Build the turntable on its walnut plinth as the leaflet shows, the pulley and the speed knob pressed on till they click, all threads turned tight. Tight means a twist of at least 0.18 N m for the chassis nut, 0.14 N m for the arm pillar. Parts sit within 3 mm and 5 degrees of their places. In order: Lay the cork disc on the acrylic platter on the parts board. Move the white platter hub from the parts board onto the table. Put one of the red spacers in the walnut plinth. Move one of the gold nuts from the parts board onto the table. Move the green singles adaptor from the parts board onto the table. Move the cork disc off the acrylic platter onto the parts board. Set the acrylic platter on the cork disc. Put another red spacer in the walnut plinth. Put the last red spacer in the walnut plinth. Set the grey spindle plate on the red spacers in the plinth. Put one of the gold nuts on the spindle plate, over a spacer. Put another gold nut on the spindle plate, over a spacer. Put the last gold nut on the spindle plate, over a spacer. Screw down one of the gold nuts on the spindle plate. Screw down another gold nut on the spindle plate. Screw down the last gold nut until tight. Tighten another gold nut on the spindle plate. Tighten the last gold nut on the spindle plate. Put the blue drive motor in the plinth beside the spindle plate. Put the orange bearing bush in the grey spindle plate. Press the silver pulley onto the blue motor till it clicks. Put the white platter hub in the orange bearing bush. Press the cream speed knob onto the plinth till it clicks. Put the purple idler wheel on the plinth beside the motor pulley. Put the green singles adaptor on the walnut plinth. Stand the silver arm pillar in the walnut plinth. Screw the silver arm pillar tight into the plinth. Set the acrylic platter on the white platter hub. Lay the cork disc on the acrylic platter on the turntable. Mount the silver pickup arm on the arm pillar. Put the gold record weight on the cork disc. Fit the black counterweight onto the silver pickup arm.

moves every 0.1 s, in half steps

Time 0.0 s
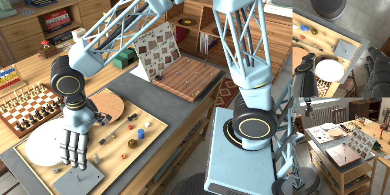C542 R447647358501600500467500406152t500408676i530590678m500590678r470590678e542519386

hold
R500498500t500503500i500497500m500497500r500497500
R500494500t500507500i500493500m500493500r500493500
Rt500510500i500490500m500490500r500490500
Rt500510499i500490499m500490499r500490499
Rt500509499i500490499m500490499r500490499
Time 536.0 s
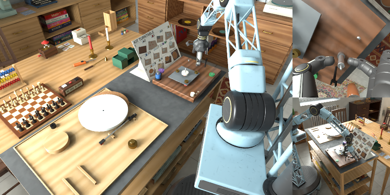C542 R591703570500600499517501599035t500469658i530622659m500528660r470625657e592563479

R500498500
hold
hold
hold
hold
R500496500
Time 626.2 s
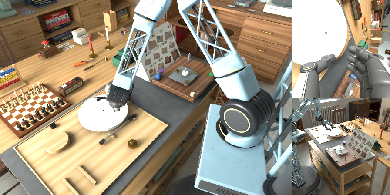C542 R454684452482569570491428568035t500470676i530529678m500528678r470528678e521537433

R432512404506528495500e394556459
R427514397509530495500e390566457
R424518394509530495500e387576447
R422528391509530495500e386586439
R428544399508530494500
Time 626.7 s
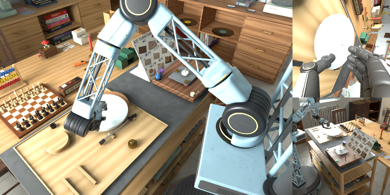C542 R435689425506564577506423563035t500470676i530529678m500528678r470528678e493554420

R446574425506522495500
R465590456504512499500
R486562483
hold
R502500499498500501500
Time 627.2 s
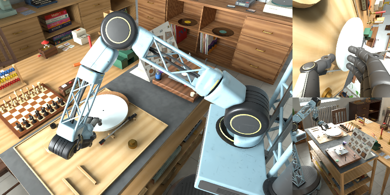C542 R429703417513561578510421560036t500470676i530529678m500528678r470528678e477573411

R500500500
hold
hold
R502500503
R502516516
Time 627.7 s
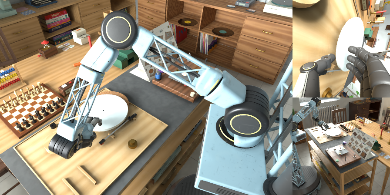C542 R429704417513562578510421561036t500470676i530529678m500528678r470528678e477573412

R506528531
R507524541
R508510542
R508502542
R507500538
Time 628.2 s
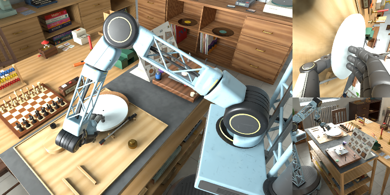C542 R431708427513562577510421561037t500468676i530529678m500528678r470528678e478575417

R504498525
hold
Rt500503499
hold
Rt500502499i500498500m500499500r500499500
Ri500494500m500496501r500496501
Rt500501500
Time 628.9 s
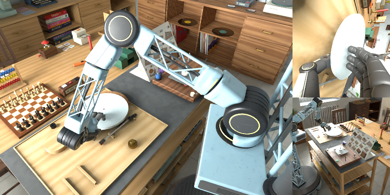C542 R431708429513562578510421561037t500467676i530528678m500528678r470528678e479574418

Ri500494500m500495500r500495500
Rt500501500i500494500m500494500r500494500
R500500500i500494500m500494500r500494500
Ri500494500m500494500r500494500
Ri500494500m500494500r500494500
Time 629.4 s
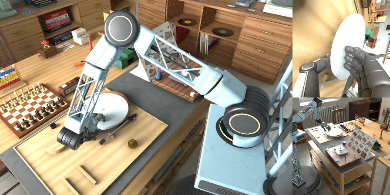C542 R431708429513562578510421561029t500467676i530518679m500519678r470519679e479574418

Ri500499500m500494500r500494500
Rt500502499i500498499m500499499r500498499
R500500500t500511497i500494498m500496498r500495498
Rt500520494i500490496m500492496r500491496
Rt500525491i500487495m500488495r500488495
Rt500523492i500486495r500487495
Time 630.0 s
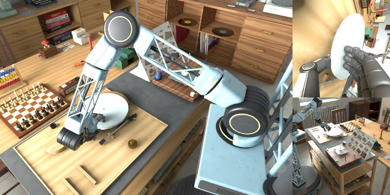C542 R431708430513561578510421560023t500470675i530517678m500517678r470517679e479574418

Rm500487495
Ri500485494r500486494
hold
hold
hold
R500502500e508498517
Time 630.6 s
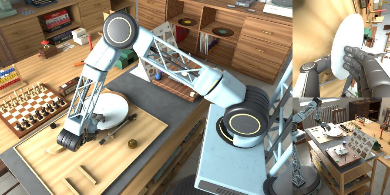C542 R431708430514559579510420559022t500472675i530517678m500516678r470516678e478575417

R500504500e508500517
hold
hold
hold
R500490500506500498500
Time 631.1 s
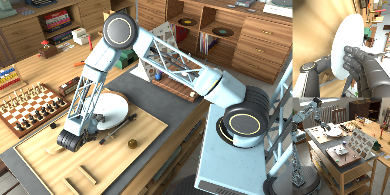C542 R431708430514558580510419558021t500472675i530516678m500516678r470516678e478576417

R500480500520500497500
R500472500528500496500t500517495r500489496
R501464504528500496500t500516495i500487495m500490496r500490497
R501454507529500495500t500516495r500493498
R502448509532500495500t500517494i500489496m500493498
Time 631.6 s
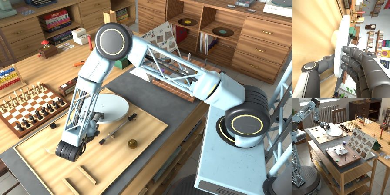C542 R432698431516535592506406534009t500477674i530510676m500510676r470509676e473578406

R503444510533500494500i500489496m500493498r500494498
R504442515535500493500r500492497e486494430
R505440522535500493500t500517494i500491497m500492497r500490496e485488410
R503438523533498494500e489486402
R504434525530500497500t500516495e495484420
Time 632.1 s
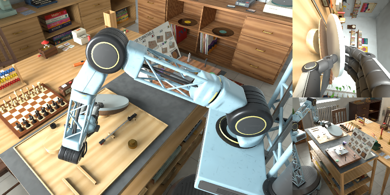C542 R433683437516505598500400505009t500478673i530510678m500511677r470511678e470576388

R505426522526500497500t500515495i500489495m500490496r500489495e504476433
R502420516516500498500e515460445
R503420510t500513496i500485492m500486493r500486493e524450469
R504444505e516468488
Rt500512498i500483491r500484492
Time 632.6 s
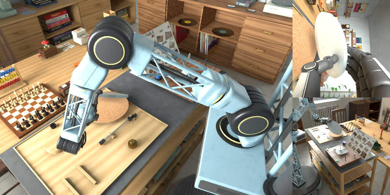C542 R433666440517499599500400499010t500480671i530513679m500513679r470514679e474565378

hold
hold
R500494500509500498500
Rt500511498m500484492
R506478508510500500500
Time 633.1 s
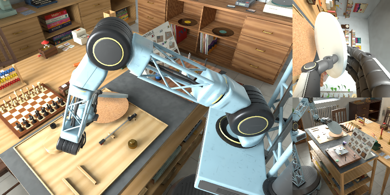C542 R433667440517498599499400498011t500479672i530513679m500513679r470513679e474566378

R516442520510502500500
R532422541509504498500
R547432563510506497500t500511499i500483491r500483491
R558450577512508499500
R561456581512508499500
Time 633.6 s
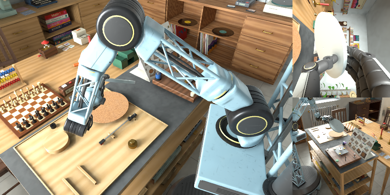C542 R444651454521494598499400494011t500479672i530512679m500513679r470513679e482554383

R565460579510508497500
R569466578510508497500t500510500
R573476577510508497500
R577482575512508499500
R582486573512510499500
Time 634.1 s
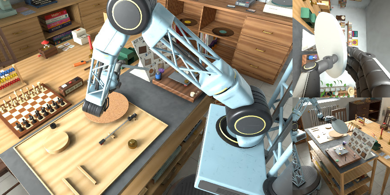C542 R463645475528490596498400491011t500479672i530512679m500513679r470513679e489547392

R583488570510510497500
R588492566510508497500
R589494562510508497500
R591496558510510497500
R593498554510510497500i500482490m500483491r500483491e515498544
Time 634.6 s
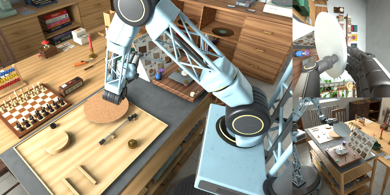C542 R487644492535487593496401487011t500478672i530512679m500513679r470513679e493545402

R595498550510508497500e515498544
R598500547510510497500e510502538
R600502543511510494500e503508536
R601508538511510494500e500514538
R603512534512510496500e497518541
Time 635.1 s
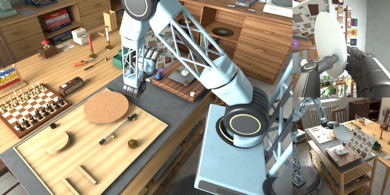C542 R513646503542484589493401485011t500478672i530512679m500513679r470513679e498545413

R603516528512510496500e492524542
R603518524511510494500e492528545
R604518520511510494500e493530546
R604528515509510495500e488540550
R598538512509508495500e482554555
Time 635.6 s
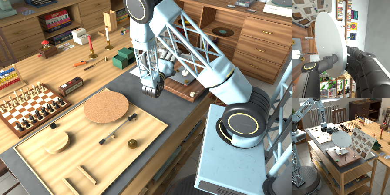C542 R538651508548480585491402483011t500478672i530512679m500513679r470513679e498552425

R575556508509508495500e470574556
R538578503e458592551
R513582500508502497500e455596540
R502572499
R502546499
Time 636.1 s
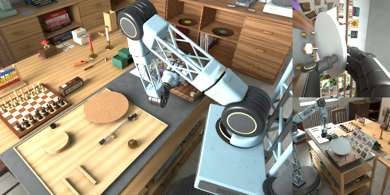C542 R548670509551479583489402481011t500478672i530512679m500513679r470513679e491573437

R500518500
hold
hold
hold
R500496500506500495500
R502492499
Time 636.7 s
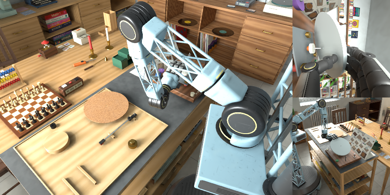C542 R548673509551479583489402482011t500478672i530512679m500513679r470513679e490576438

R502492499508500494500
hold
hold
hold
R501502502
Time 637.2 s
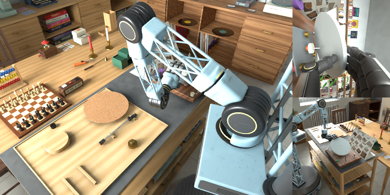C542 R548673509551478583488403481011t500478672i530512679m500513679r470513679e489576437

R501510502
hold
hold
R502498499
R503504500
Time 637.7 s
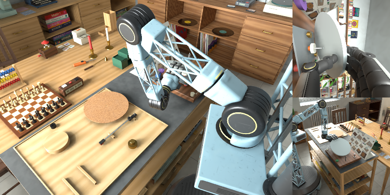C542 R549675509551478583488403481011t500478672i530512679m500513679r470513679e489578438

R501506502
R500506500505500496500
R499508496495500504500
R497514492485500510500
R495520491478500514500
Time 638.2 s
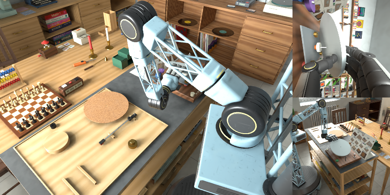C542 R548679508552488585494401490010t500477673i530510678m500511678r470511678e490575438

R493526491476500514500t500512498
R495526494474500515500
R498526497472500517500t500515495i500487493m500488493
R500526497472500517500
R499526498474498515500
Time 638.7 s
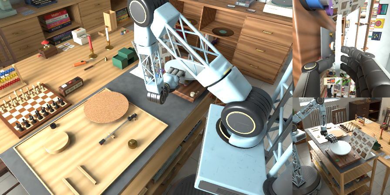C542 R547686507552517584509401514008t500474676i530505674m500505674r470506674e500561438

R498516501483498511500
Rt500519494i500491496m500492497r500492496
R499502498
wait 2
R500500500
R501500502t500520493i500493497m500494497r500493497
R504500502
